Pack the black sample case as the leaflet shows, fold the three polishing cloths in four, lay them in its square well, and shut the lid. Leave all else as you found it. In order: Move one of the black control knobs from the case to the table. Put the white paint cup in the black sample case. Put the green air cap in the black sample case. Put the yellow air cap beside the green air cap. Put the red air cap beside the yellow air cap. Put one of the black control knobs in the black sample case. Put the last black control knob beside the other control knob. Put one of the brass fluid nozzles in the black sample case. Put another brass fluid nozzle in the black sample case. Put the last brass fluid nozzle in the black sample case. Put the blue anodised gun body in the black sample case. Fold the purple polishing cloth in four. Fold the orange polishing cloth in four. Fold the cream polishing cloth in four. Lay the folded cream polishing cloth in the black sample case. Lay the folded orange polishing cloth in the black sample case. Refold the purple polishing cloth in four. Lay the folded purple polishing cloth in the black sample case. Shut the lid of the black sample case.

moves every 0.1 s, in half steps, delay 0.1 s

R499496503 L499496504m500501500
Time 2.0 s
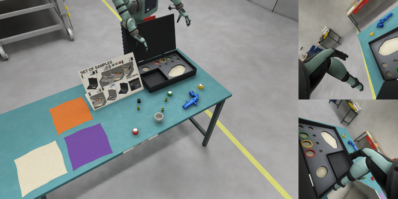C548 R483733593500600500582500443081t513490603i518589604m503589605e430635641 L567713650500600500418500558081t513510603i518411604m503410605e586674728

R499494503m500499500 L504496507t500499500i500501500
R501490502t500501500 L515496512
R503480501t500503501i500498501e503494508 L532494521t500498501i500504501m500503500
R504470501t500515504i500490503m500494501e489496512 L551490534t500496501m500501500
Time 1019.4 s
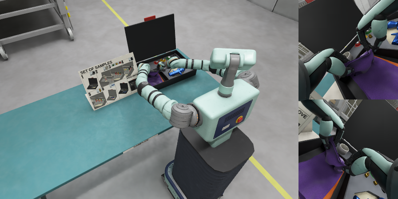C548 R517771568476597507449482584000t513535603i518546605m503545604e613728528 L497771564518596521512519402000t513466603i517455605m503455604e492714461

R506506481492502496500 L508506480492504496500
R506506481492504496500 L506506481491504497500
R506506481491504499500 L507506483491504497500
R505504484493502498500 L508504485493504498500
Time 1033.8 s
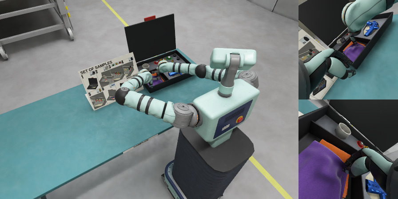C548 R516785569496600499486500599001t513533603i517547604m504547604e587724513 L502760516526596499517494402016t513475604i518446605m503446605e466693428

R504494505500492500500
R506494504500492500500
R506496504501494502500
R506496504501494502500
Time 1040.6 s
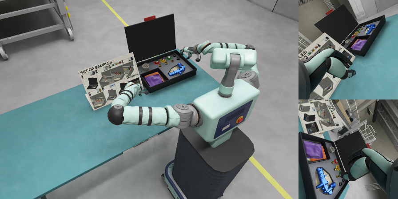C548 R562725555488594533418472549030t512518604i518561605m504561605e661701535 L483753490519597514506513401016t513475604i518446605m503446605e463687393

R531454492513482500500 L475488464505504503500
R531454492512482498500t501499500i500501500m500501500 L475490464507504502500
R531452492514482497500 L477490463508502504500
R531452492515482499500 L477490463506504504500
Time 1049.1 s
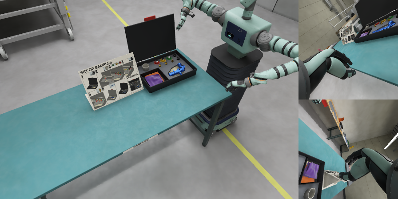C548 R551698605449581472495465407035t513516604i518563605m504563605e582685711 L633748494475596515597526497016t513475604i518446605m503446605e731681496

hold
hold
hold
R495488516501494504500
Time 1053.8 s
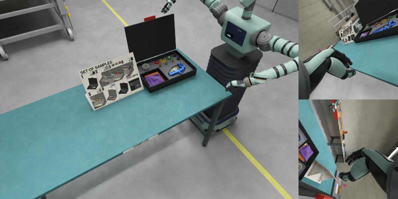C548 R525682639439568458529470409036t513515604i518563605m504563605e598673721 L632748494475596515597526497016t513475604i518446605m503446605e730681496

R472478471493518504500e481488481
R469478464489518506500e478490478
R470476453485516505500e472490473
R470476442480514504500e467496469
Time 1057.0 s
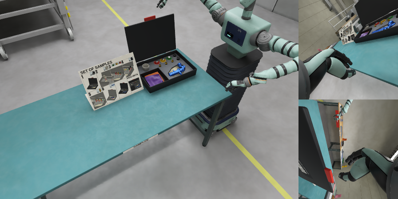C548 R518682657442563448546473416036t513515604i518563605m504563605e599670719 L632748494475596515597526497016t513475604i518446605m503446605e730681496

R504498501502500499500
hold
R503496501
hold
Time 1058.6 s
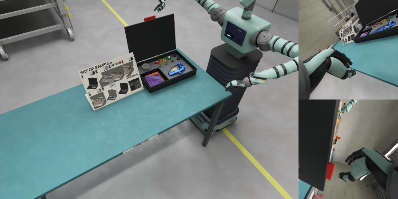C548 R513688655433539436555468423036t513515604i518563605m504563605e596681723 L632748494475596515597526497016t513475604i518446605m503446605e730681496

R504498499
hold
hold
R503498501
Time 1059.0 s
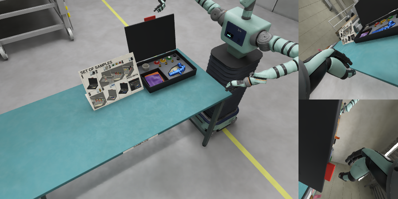C548 R513688654433537436556468423036t513515604i518563605m504563605e596681723 L632748494475596515597526497016t513475604i518446605m503446605e730681496

R497504497
R493512492
R491514490
R490514489t500501500
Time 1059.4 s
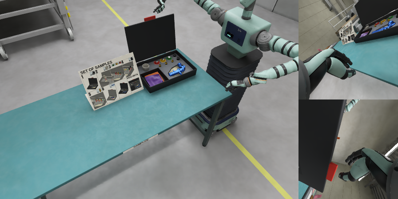C548 R511690653433537436556468423036t513515604i518563605m504563605e595683722 L632748494475596515597526497016t513475604i518446605m503446605e730681496

R490512489
R491512490498498501500
R491514490
R491512490t500501500i500499500
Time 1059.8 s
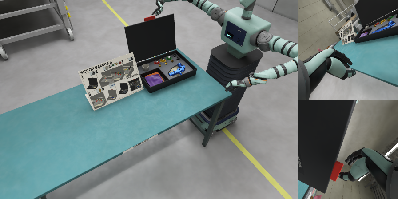C548 R509694650433537435557468424035t513516604i518563605m504563605e591689721 L632748494475596515597526497016t513475604i518446605m503446605e730681496

R493510492t500501500m500499500
R495508491t499500500
R496506495t500499500
R499502498
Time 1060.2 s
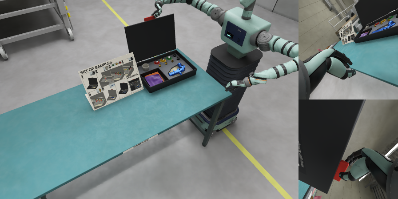C548 R506697648434537435557468424034t513516604i518563605m504563605e588692719 L632748494475596515597526497016t513475604i518446605m503446605e730681496

R502500499
R502498499
hold
hold
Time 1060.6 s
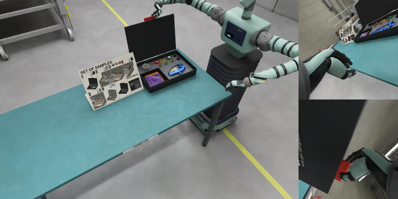C548 R506697648433537435557468424034t513516604i518562605m504563605e588693719 L632748494475596515597526497016t513475604i518446605m503446605e730681496

Rt500503500i500497500m500497500
Ri500498500m500499500
R504498501t500508499i500495499m500498499
R504498501503502501500t500504500i500496500m500496500
Rt500504500i500496500m500495500
R502496499500500500500t500503500i500496500
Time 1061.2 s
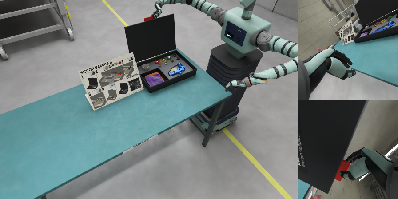C548 R506698648433537436556469423025t513521604i518558605m504560605e588693719 L632748494475596515597526497016t513475604i518446605m503446605e730681496

Rt500503500i500495500m500495500
R503498501t500503500i500496500m500495500
Rt500503500i500496500m500495500
Rt500503500i500497500m500496500
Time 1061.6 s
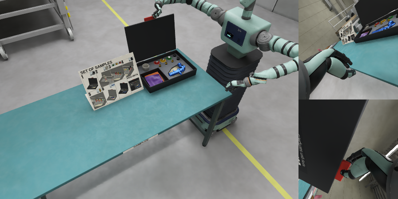C548 R506698647433537436556469423017t513524604i518553605m504554605e588693719 L632748494475596515597526497016t513475604i518446605m503446605e730681496

Rt500504500m500499500
Rt500502499i500498499m500499499
Rt500507498i500495498m500498499
R503498501t501509497i499493498m500497499
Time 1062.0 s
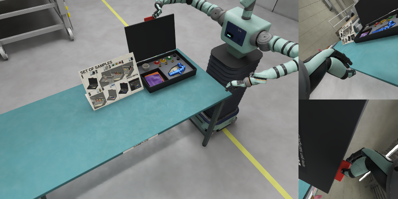C548 R506698647433537436556469423010t513528604i518551605m504551605e588693719 L632748494475596515597526497016t513475604i518446605m503446605e730681496

Rt501511496i499492497m500496498
Ri499492497m500496498
Rt501511496i500490496m500494498
hold
hold
Ri499491497
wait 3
R505494496503500501500
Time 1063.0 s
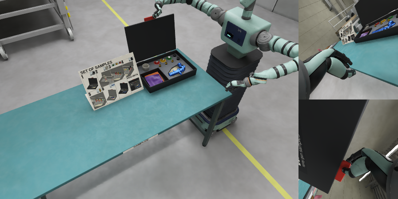C548 R506698647433537436556469423005t513531603i517549605m503549605e588693719 L632748494475596515597526497016t513475604i518446605m503446605e730681496

R509492489503500503500
R516490478506500504500
R521486468510500505500
R525486460513498508500
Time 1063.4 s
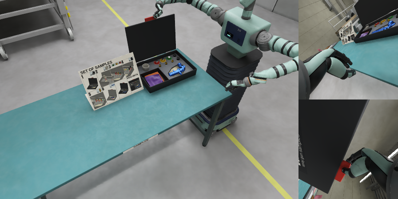C548 R508697644432538437557473422005t513531603i517548605m503549605e589691719 L632748495475596515597525497016t513475604i518446605m503446605e730681496

R527486455516498510500
R529488453516500510500
R530490452516500510500
R530492450518498509500
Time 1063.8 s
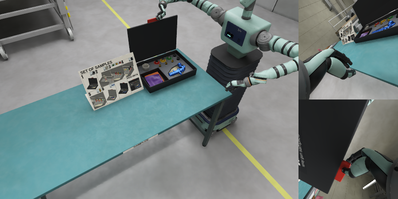C548 R514695634429540442558487420005t513531603i517548605m503549605e589688719 L632748494475596515597526497016t513475604i518446605m503446605e730681496

R530494450518498509500
R530498450518498509500
R530500450518498509500
R528502451515498508500
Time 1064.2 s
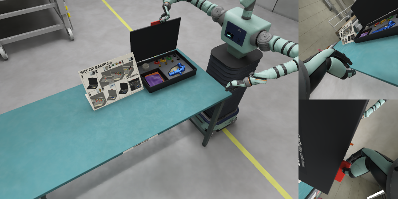C548 R519694624427542446560500420005t513531603i517548605m503549605e586686716 L632748494475596515597526497016t513475604i518446605m503446605e730681496

R528506451515498508500
R528508451518498509500
R528510451518498509500
R526512451518500509500
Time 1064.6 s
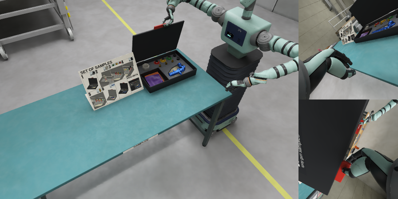C548 R525696613425544451560515421005t513531603i517548605m503549605e582685711 L632748494475596515597526497016t513475604i518446605m503446605e730681496

R527514453518500509500
R525516454518498509500
R525520456518498509500
R525522456518498509500
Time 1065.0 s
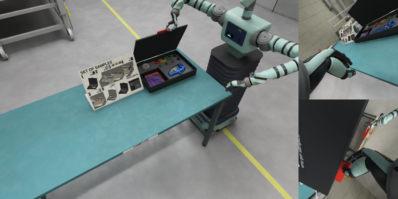C548 R532700601422545457559532426005t513531603i517548605m503549605e577684703 L633748494475596515597526497016t513475604i518446605m503446605e730681496

R523524456515498508500
R519522462515500508500
R517520469515500506500
R513518477510500505500
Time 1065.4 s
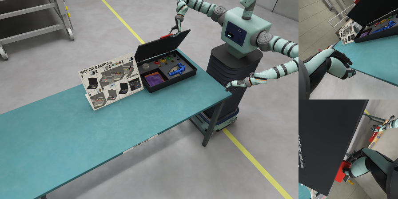C548 R537704592419545462557543430005t513531603i517548605m503549605e572684694 L633748494475596515597526497016t513475604i518446605m503446605e730681496

R510514484508500504500
R504506492
hold
R497498505
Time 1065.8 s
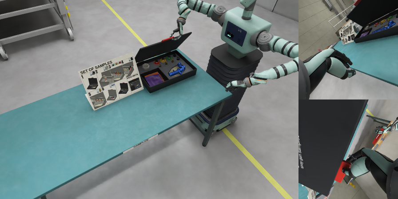C548 R539708587418545465555549433005t513531603i517549605m503549605e570683689 L633748494475596515597526497016t513475604i518446605m503446605e730681496

hold
R497500503500498500500
R499504496503498501500
R503508489504498501500
R506514481507500502500
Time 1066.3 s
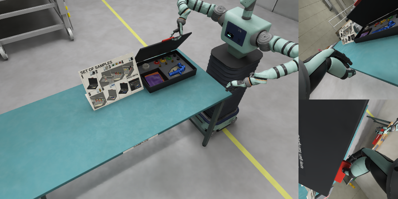C548 R540708587418544465556550434005t513531603i517549605m503549605e569684688 L633748494475596515597526497016t513475604i518446605m503446605e730681496

R509520476510500505500
R511524471513498506500
R513530468515498508500
R515534468515500508500
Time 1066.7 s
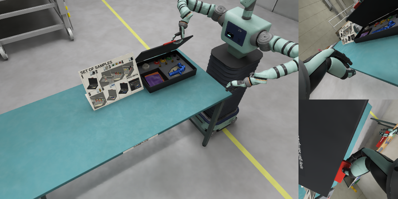C548 R543713581416544467554557439005t513531603i517549605m503549605e567684680 L633748494475596515597526497016t513475604i518446605m503446605e730681496

R516538465515500508500e492498444
R514540466518498509500e494496439
R513540468518498509500e496500438
R513544470517500507500
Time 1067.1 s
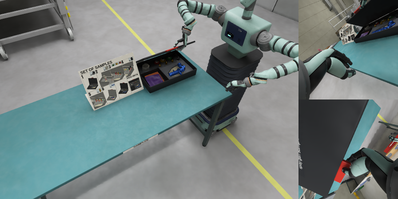C548 R547721573414542472550568447005t513531603i517549605m503549605e565683668 L633748494475596515597526497016t513475604i518446605m503446605e730681496

R511544471517500507500
R510546473518500509500
R509548476518500509500
R509548476517498507500t500510497i500490496
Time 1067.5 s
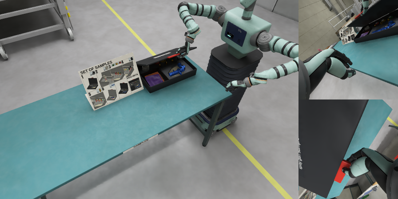C548 R551731567411539478545578457005t513532603i517549605m503549605e565684654 L633748494475596515597526497016t513475604i518446605m503446605e730681496

R508550479517498507500
R506550481517500507500
R506552481517500507500
R503550484517500507500
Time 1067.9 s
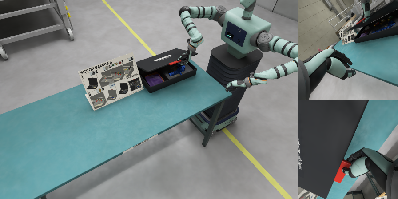C548 R553741562409537482541585467005t513531603i518549605m503549605e567687642 L633748494475596515597526497016t513475604i518446605m503446605e730681496

R503546489517500507500
R501544491515500506500
R499542492513500506500
R498538494512498504500
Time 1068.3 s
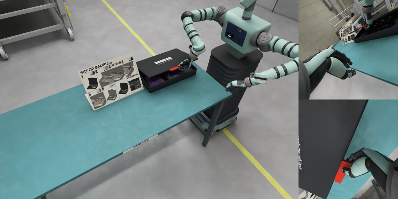C548 R556753558406533487535592480005t513532603i518549605m503550605e571692631 L633748494475596515597526497016t513475604i518446605m503446605e730681496

R499532496511498503500
R497526499509500503500
R496518499
R494510502503500501500
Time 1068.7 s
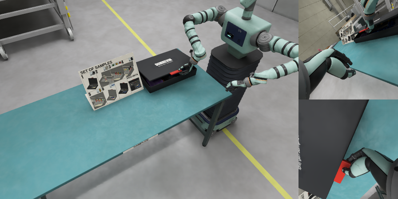C548 R556760556405530489531594487005t513532603i518549605m503550605e574695625 L633748494475596515597526497016t513475604i518446605m503446605e730681496

R495502504
hold
hold
R492498503501502497500
R492502501
